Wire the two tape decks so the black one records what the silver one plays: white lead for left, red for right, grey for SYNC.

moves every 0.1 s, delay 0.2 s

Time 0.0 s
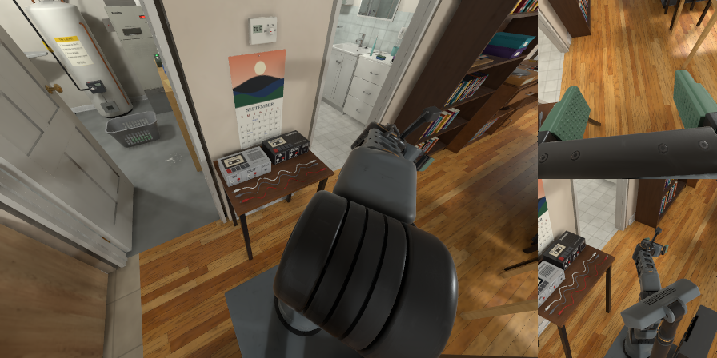C547 R600583351582545536544491411094e517539262

hold
B503500495
B511500484
B522499467
B533499451
R500500501 B541498440
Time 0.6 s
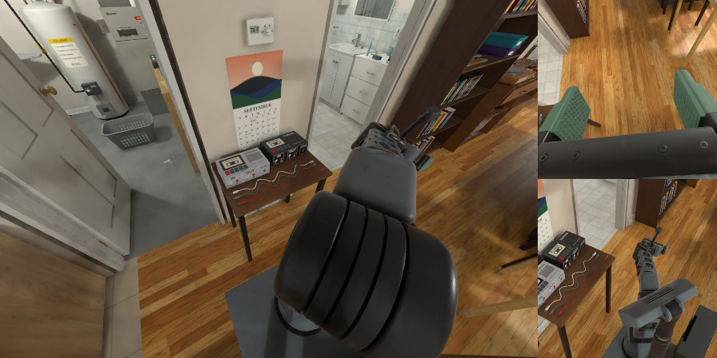C547 R600583351582545536545491411094e517539261

R501500500 B546497433
B548497428
B548497430
B545497436
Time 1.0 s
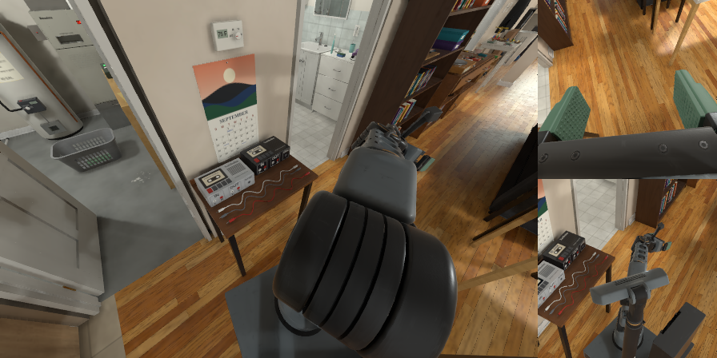C547 R600583351582545536544491411094e518539259

B539498444
B531498457
B521499472
R500500500 B509499488
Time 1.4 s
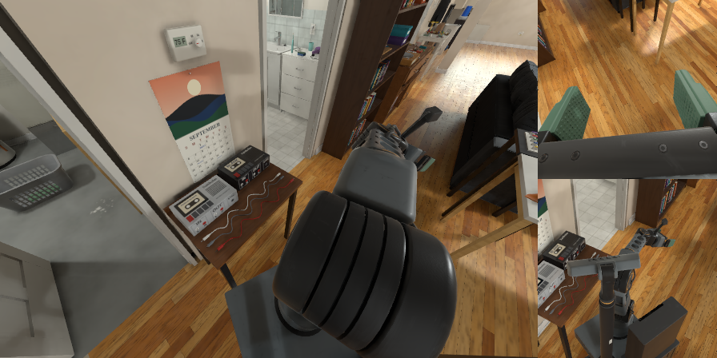C547 R600583351582545536544491411094e518539260

R499500500
hold
hold
hold
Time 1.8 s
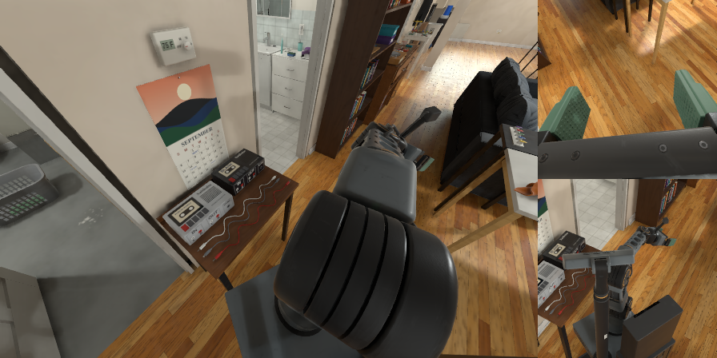C547 R600583351582545536544491411094e517539262

hold
hold
hold
R492499517500492499460 B500500500
R484498533499484497460
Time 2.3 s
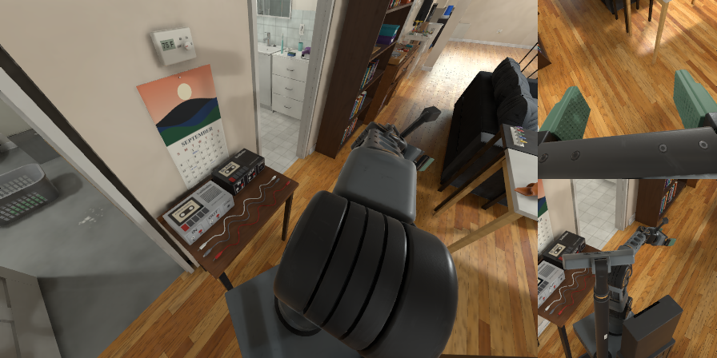C547 R600583351582545536545491411094e517539262

R479498540499481497460
R477498539499480497500
R474498538500480497460
R472499537500480497460
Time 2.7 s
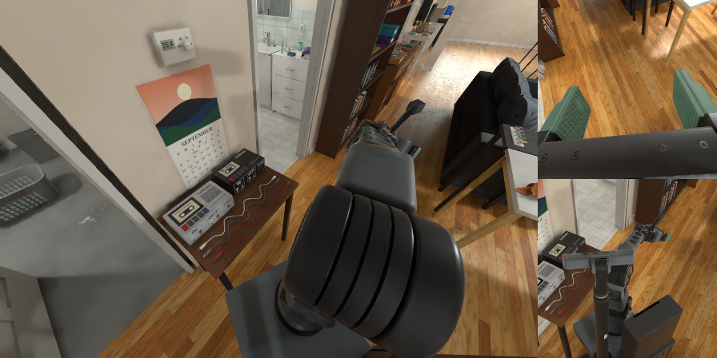C547 R594583362575543550559488420088e519538264

R470500535499480498460
R468500533499480498500
R466500531499480497500
R464501529499480497500
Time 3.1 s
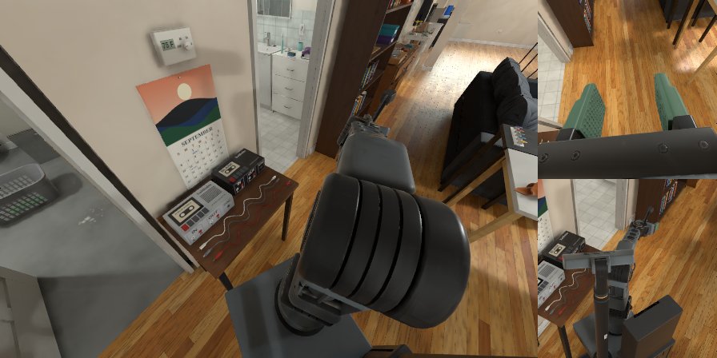C547 R582582378560541569579485441052e522538267

R463502527499480498500
R462501525500480498500
R460502523499480497500
R459503521499480497500
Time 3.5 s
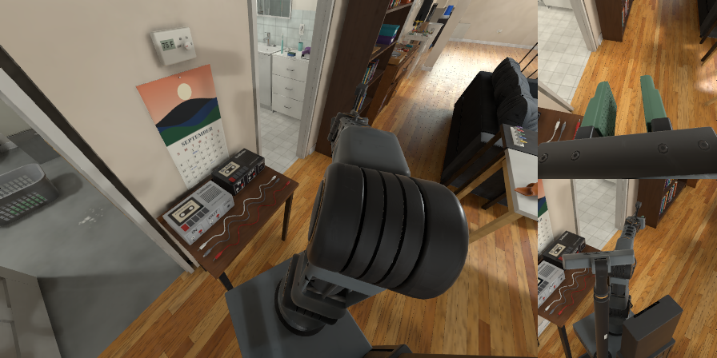C547 R567583390539541582592481466030e524537271

R458503519499480498500
R458504516499480498500
R457504513499480498500
R456505511499480498500
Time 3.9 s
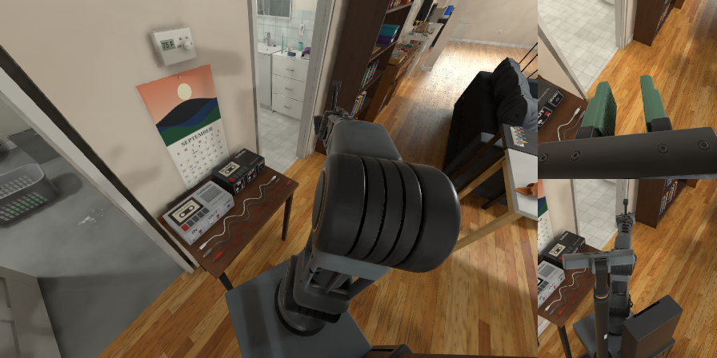C547 R550584399516541590597477494030e525537275

R456505509499480498500
R456505506498480498500
R456506503498480498500
R456506501499480498500
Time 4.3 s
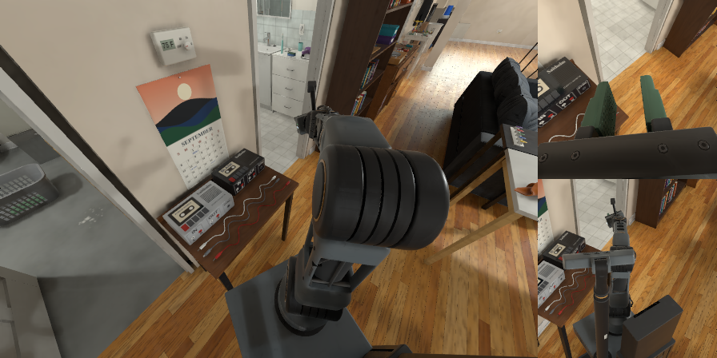C547 R531586404491542590594473522030e525537279

R456507499499480499500
R457507497498480499500
R458507494498480498500
R458507492498480498500
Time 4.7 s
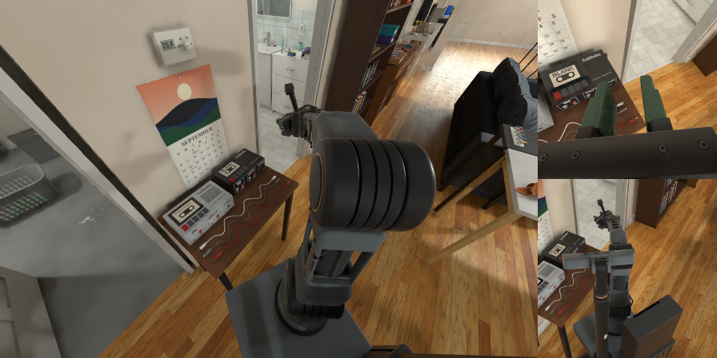C547 R512589405467545583583472549030e525538283

R459508490498480499500
R461508488498480499500
R462508486498481499500
R463508483498481498500
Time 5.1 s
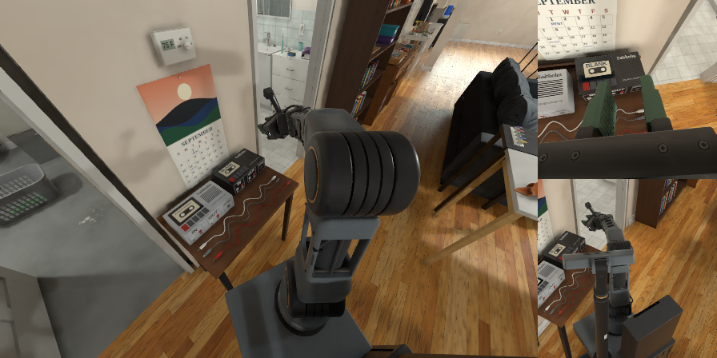C547 R495592401446549568564472571030e525538287

R464508482498480498500
R465508480497480499500
R467509478497480499500
R469508477497480499500
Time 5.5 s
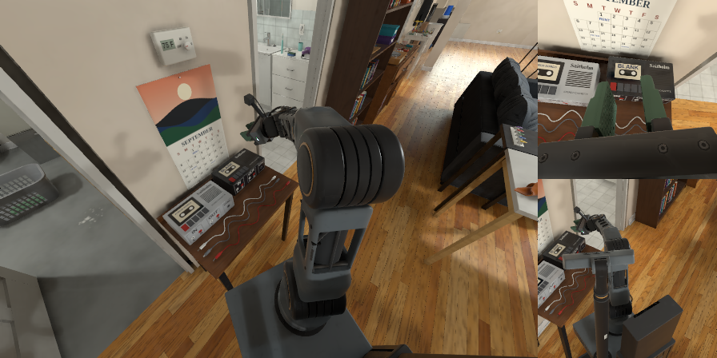C547 R479596395430552549540473587030e523539291

R471508476497481499500
R472508475497481499500
R474508473497480499500
R476508472497480499500
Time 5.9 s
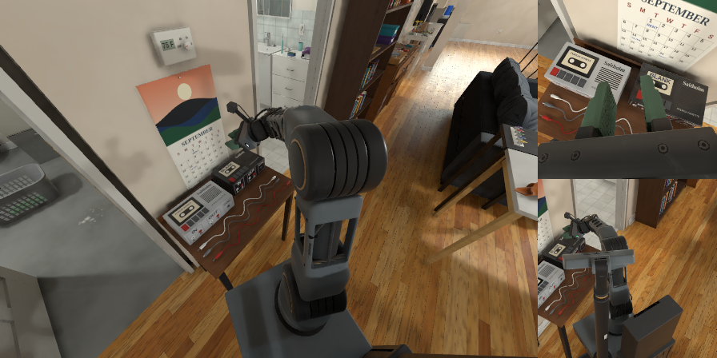C547 R465599385420555525513476596030e521540295

R479508472496481499500
R480507471496481499500
R482507471496481499500
R484506470496481499500
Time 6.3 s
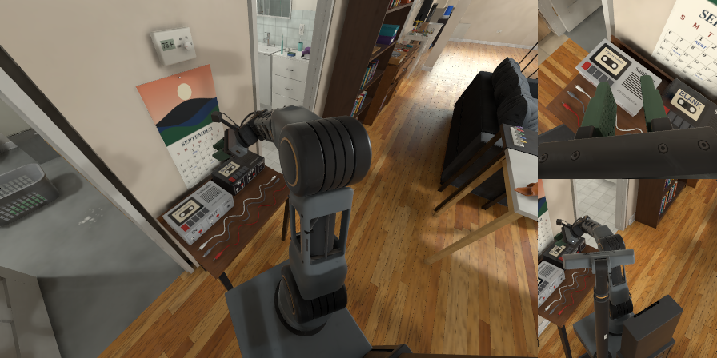C547 R455603373418557498485481597030e518541298

R487506470495481499500
R488506470495480498500
R490506470495480498500
R492505470495481499500
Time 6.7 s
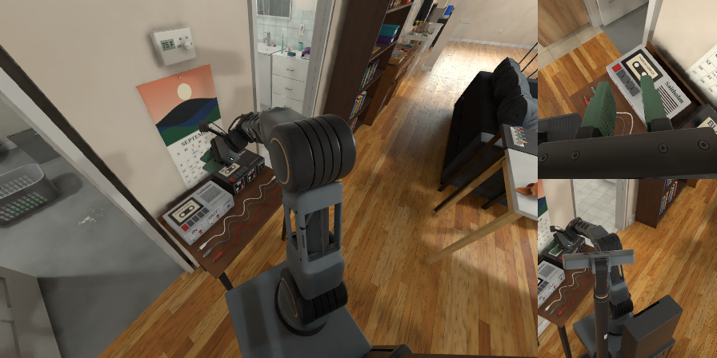C547 R448606360423558472458488590030e515543301

R494504471495481499500
R495503473495482498500
R497503477495485498500
R499501484496489499500
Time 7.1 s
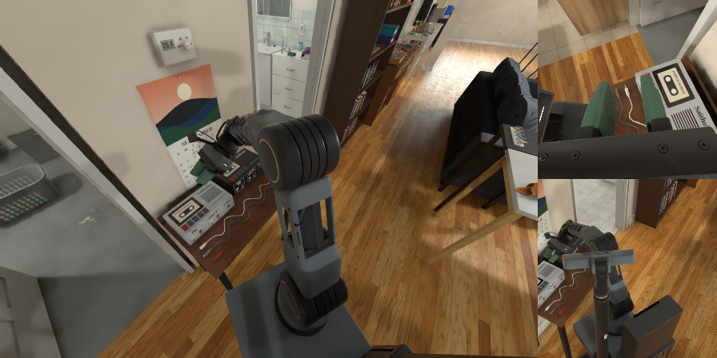C547 R444608347436556448434495575030e511544304

R500501492
hold
R500500500500500500500
hold
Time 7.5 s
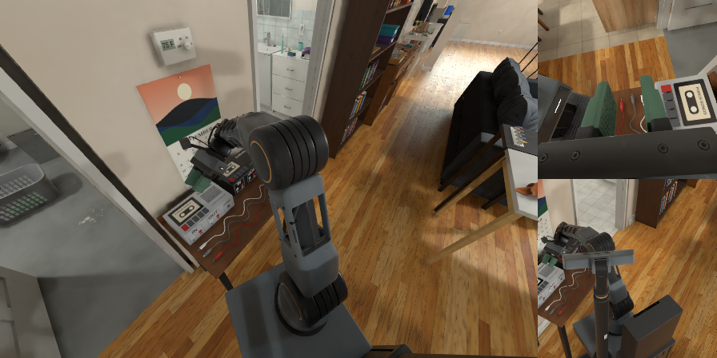C547 R443609340447554435423500563030e508545305

hold
R500502500
R500506500e500506500
R500510500e500512500
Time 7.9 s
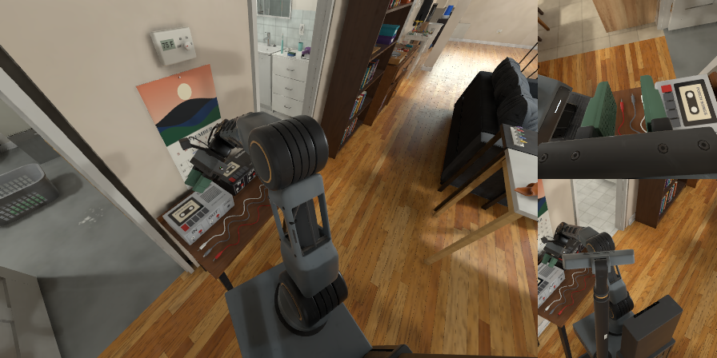C547 R443609340447554435423500563030e508545305

R500514500e500516499
R500517500e500519500
R500522500e500521500
R500526500e499522501
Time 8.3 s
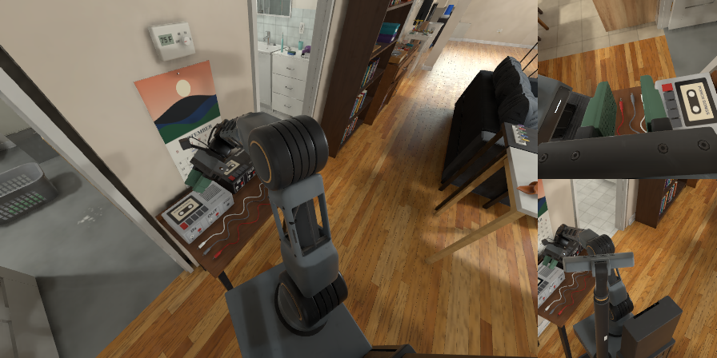C547 R443609340447554435423500563030e508546305

R500526500e499522502
R500524500e499522501
R500521500e500522500
R500521500e500522500
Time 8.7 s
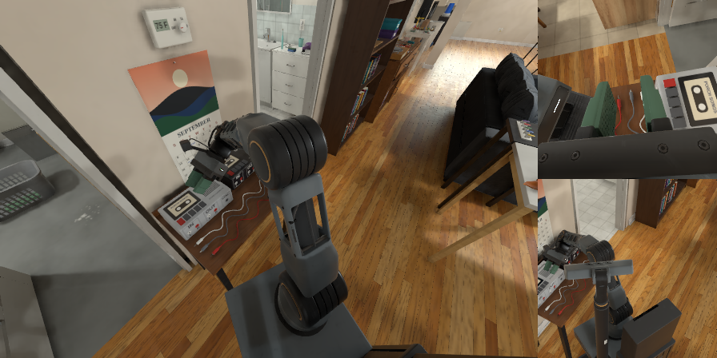C547 R443611340447554435423500563030e508546306

R500521500e500521500
R500522500e500521500
R500520500e500521500
R500521500e500521500
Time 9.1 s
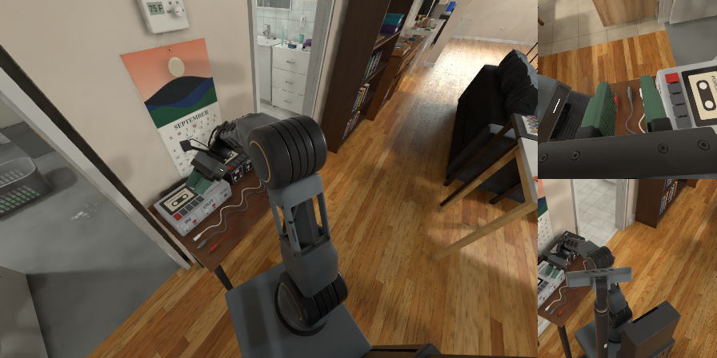C547 R443611340447554435423500563030e508546306

R500520500e500521500
R500520500e500521500
R500520500e500521500
R500521500e500521500
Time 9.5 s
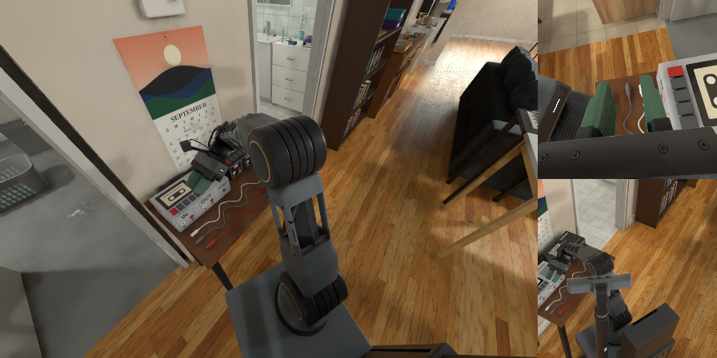C547 R443611340447554435423500563030e508546306

R500522500e500521500
R500521500e500521500
R500521500e500521500
R500519500e500521500
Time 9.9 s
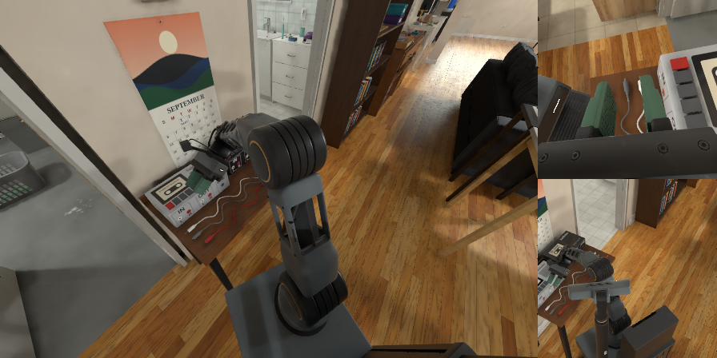C547 R443611340447554435423500563030e508546306

R500520500e500521500
R500520500e500521500
R500522500e500521500
R501521500e500521500
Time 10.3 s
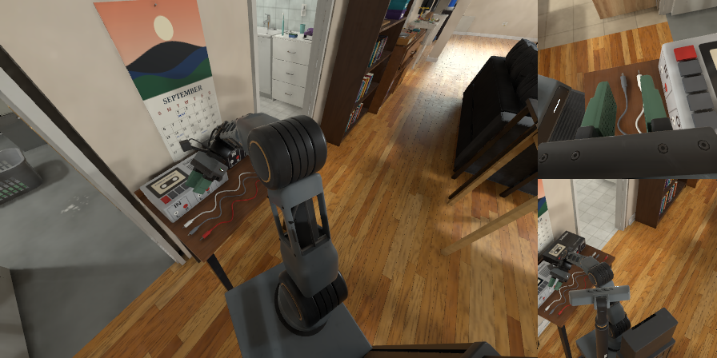C547 R443610340447554435423500563030e508546306

R501520500e500521500
R500520500e500521500
R500521500e500521500
R500521500e500521500
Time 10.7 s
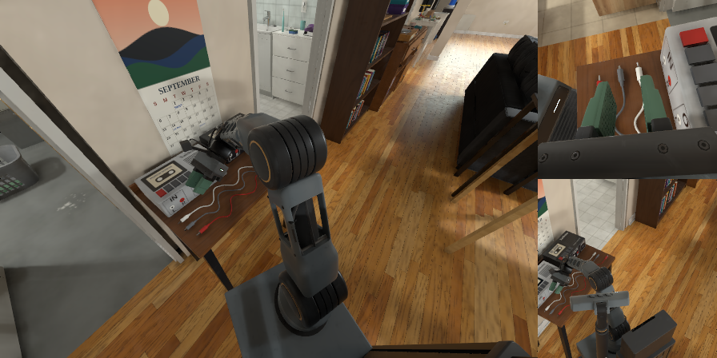C547 R443610340447554435423500563030e508546306

R500519500e500521500
R500516500e501520499
R500512500e501516498
R500507500e500510499
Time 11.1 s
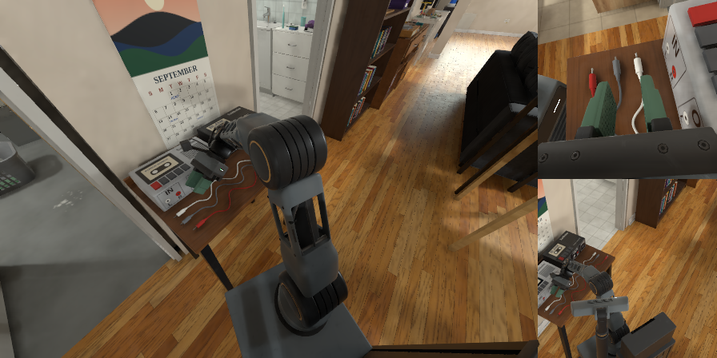C547 R443610340447554435423500563030e508546306

R500503500
hold
hold
R491509493500504500500
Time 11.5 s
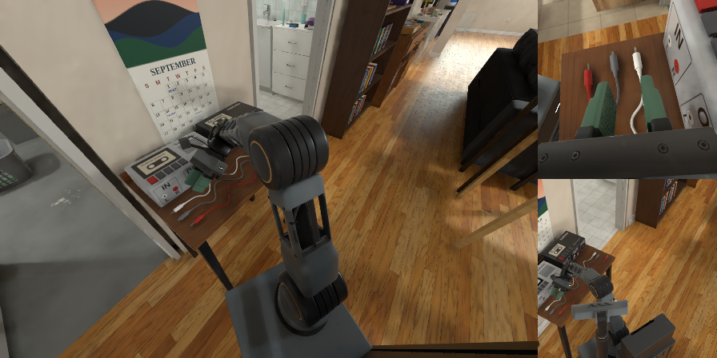C547 R443609340447555435423500563030e508545305

R481515485500508500500
R476513481
R477508482
R481509485
